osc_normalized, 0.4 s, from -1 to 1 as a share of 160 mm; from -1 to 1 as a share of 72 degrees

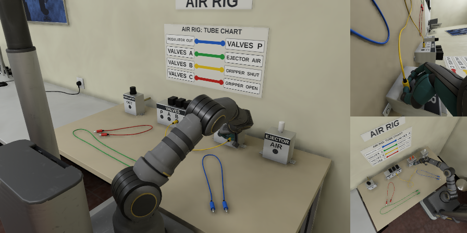R 657 54 43, 60 -4 -80, 6 100 0, 3, tips 13 27 91, 15 48 94, 6 38 52. Base. Camera -291 -419 602, 71 58 -40, 63 -78 -3

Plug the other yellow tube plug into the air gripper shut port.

[0.026, 0.002, 0.005, 0.000, 0.000, 0.000, 1.00, -0.026, -0.130, 0.091, -0.029, 0.125, 0.110, 0.000, 0.000, 0.000, -0.002, 0.000, 0.000]
